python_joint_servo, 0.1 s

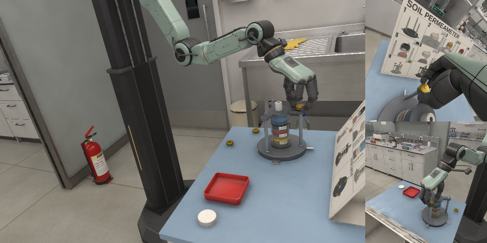R joints 5 25 83 -6 -70 9, 743 -62 170, 0 0 -100, 97 -24 0, 23, tips 20 35 149, 31 77 150, 7 76 150, -14 52 68. Torso joints 825. Base. Camera 1067 -915 562, -65 65 -40, 75 64 -19
arm.servo_j([0.092, 0.429, 1.440, -0.101, -1.230, 0.156])
arm.gripper.move(0.023)
arm.move_thumb(0.020, 0.035, 0.149)
arm.move_index(0.031, 0.077, 0.150)
arm.move_middle(0.007, 0.076, 0.150)
arm.move_ring(-0.014, 0.052, 0.068)
torso.move(0.825)
base.move(0.000, 0.000, 0.000)

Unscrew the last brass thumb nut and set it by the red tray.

arm.servo_j([0.092, 0.428, 1.441, -0.101, -1.232, 0.158])
arm.gripper.move(0.028)
arm.move_thumb(0.021, 0.031, 0.149)
arm.move_index(0.031, 0.082, 0.150)
arm.move_middle(0.007, 0.080, 0.150)
arm.move_ring(-0.014, 0.051, 0.068)
